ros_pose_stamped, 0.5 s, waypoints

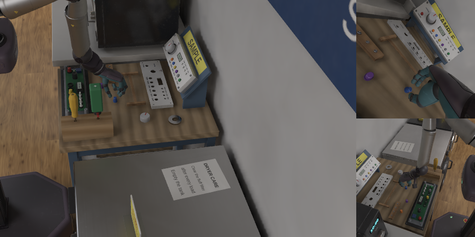R 505 0 43, 2 -17 -98, 99 11 0, 24, tips 15 27 125, 24 66 126, 6 67 126, -10 40 66, -22 39 60. Base. Camera 297 -1507 1209, 24 72 -65, 96 -27 5
pose: {position: {x: 0.5052, y: 0.0005, z: 0.0426}, orientation: {x: 0.663, y: 0.743, z: -0.057, w: 0.066}}
gripper: {position: 0.0244}
thumb: {thumb_x: 0.0150, thumb_y: 0.0270, thumb_z: 0.1250}
index: {index_x: 0.0240, index_y: 0.0663, index_z: 0.1259}
middle: {middle_x: 0.0060, middle_y: 0.0666, middle_z: 0.1256}
ring: {ring_x: -0.0102, ring_y: 0.0401, ring_z: 0.0658}
little: {little_x: -0.0216, little_y: 0.0391, little_z: 0.0595}
base: {forward: 0.0000, left: 0.0000, turn_left: 0.000}

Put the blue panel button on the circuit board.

pose: {position: {x: 0.5064, y: 0.0007, z: 0.0222}, orientation: {x: 0.666, y: 0.741, z: -0.059, w: 0.063}}
thumb: {thumb_x: 0.0151, thumb_y: 0.0270, thumb_z: 0.1249}
middle: {middle_x: 0.0059, middle_y: 0.0659, middle_z: 0.1256}
little: {little_x: -0.0209, little_y: 0.0389, little_z: 0.0586}
base: {forward: 0.0003, left: 0.0002, turn_left: 0.000}
